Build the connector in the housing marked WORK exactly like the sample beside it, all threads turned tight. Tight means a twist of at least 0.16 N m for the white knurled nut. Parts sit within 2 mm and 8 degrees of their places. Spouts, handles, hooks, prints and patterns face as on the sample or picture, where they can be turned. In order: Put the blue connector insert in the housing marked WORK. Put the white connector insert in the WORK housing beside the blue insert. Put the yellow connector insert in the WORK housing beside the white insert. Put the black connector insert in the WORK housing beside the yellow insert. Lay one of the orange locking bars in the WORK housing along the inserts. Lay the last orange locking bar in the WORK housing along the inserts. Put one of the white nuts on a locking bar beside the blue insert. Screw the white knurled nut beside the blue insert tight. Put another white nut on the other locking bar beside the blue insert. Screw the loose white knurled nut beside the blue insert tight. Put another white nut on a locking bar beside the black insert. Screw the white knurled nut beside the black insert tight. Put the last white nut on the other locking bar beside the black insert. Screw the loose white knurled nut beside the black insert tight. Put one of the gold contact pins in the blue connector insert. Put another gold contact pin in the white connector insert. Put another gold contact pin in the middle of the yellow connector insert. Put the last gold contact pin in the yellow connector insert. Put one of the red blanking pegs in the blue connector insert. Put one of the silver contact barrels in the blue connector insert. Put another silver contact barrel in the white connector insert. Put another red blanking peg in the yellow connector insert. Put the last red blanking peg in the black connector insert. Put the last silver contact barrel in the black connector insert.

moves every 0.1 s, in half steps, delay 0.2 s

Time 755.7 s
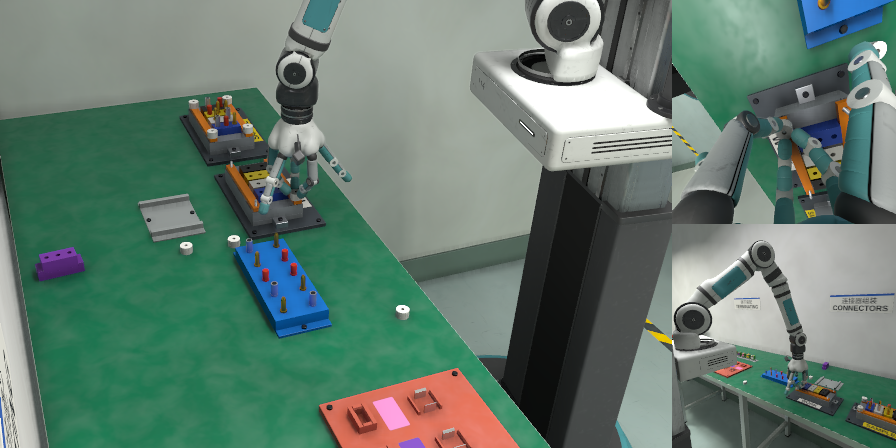C532 R487704604500600500444500583016t500485646i601467639m512511646r491514646l397467638e533550600

R504500502500522500500t501503499i505498496m491500498
hold
hold
R503498500500496500500t501502499i502499498m495499499r499496499
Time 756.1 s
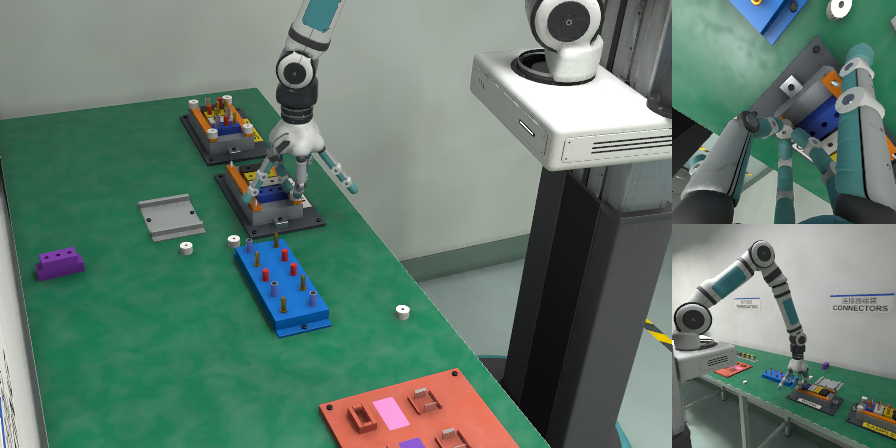C532 R487704604500600500479500598016t500485646i600467639m512511647r492514646l394465635e533550600

R503496500500492500500t500501500i497501502m498500500r500499500l499500500
R503498500500492500500t500499500i496501503m501500500r501501500
R503502500500492500500i496501503r500502500
R501502502500488500500t500499500i497501503m501501500l500499500
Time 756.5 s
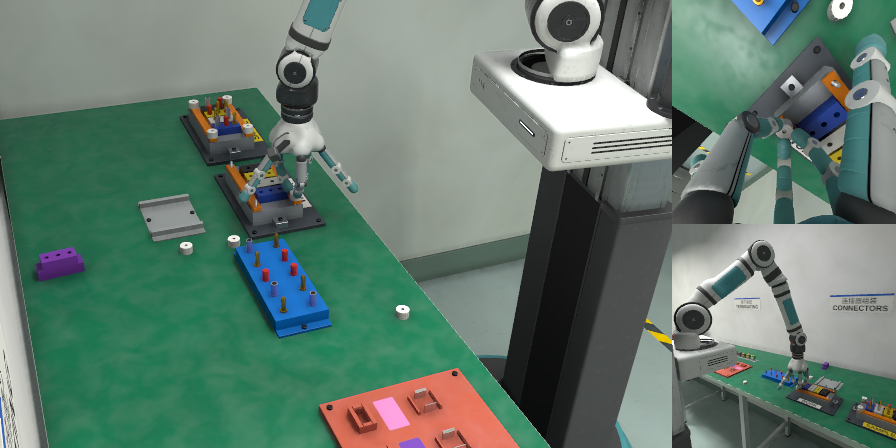C532 R487704604500600500477500597016t500485646i605465636m512512647r491513646l394465635e533550600

R501500502500482500500t500498500i498501502m500501499r499502500
R501500502500462500500t500496500i500501500m502503499r497504500
R500500500500440500500t500495499m502504499r498503500l500501500
R500498500500418500500t500497500i501500499l500501500
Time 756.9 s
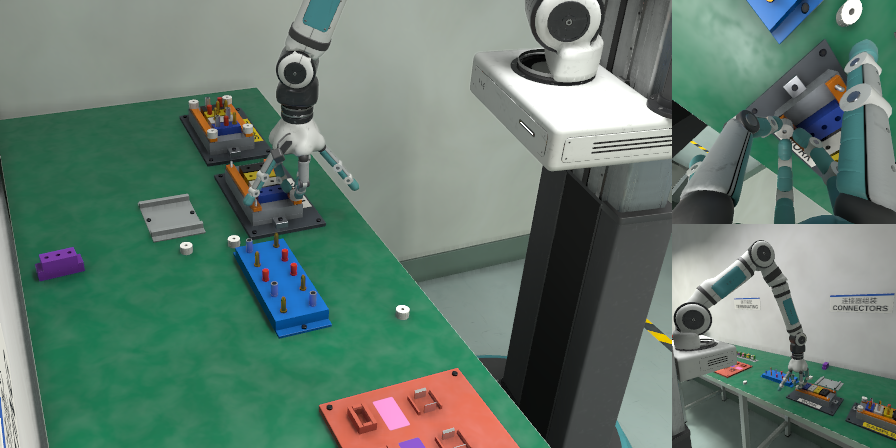C532 R487704604500600500468500595019t500483646i602466639m513513647r491515646l393465635e533550600

R503498500500402500500i505498496m501503500r499501500l497500498
R503498500500396500500t500499501i508497494m499502501r498500501
R501498502500396500500i508497493l496499497
R500498500500394500500i507498494m498501500l496499497
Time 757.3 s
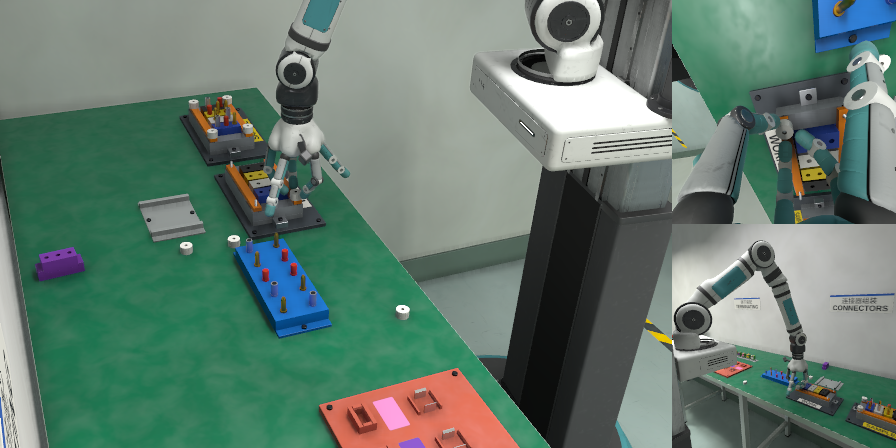C532 R488704604500600500420500561027t500479646i603467638m515516646r489518646l396466637e533550600

R500498500500394500500l496499496
R501498502500396500500
R503498500500396500500i501499499l496499496
R503500500500394500500l498499498
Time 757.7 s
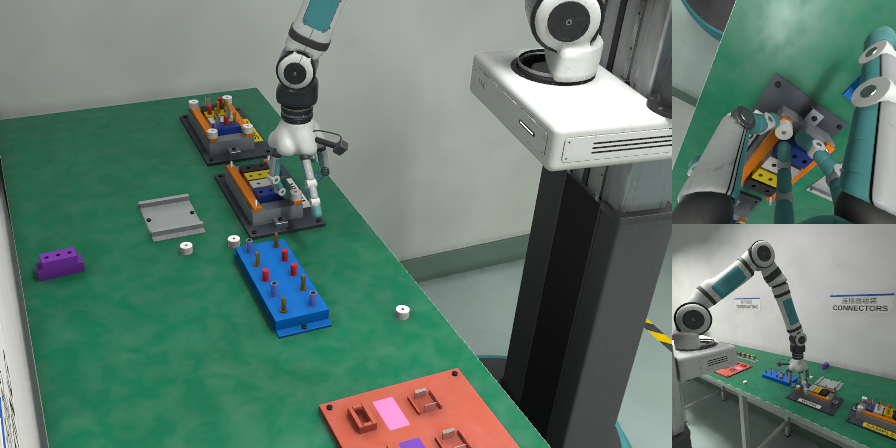C532 R487704604500600500401500485028t500478646i611464631m513518646r487518647l392465634e533550600

R501500502500394500500
R501498502500396500500
R503498500500396500500
R503498500500394500500
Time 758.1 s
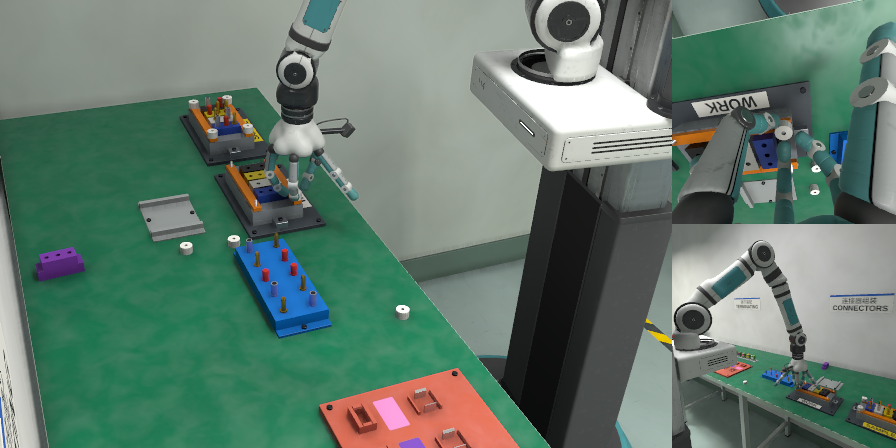C532 R487704604500600500442500418028t500478646i613463629m513518646r487518647l393465634e533550600

R500500500500398500500
R500502500500416500500
R503506500500438500500
R503504500500466500500
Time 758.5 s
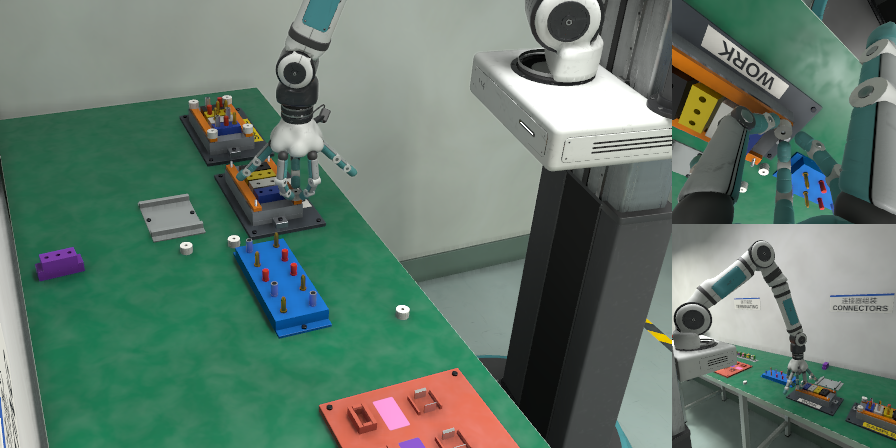C532 R487704604500600500517500402028t500478646i612463629m513518646r487518647l393465635e532550600

hold
hold
Rt500501500m499499500r501498500l494498494
R501498502500506500500t500505500m497496500r503496500
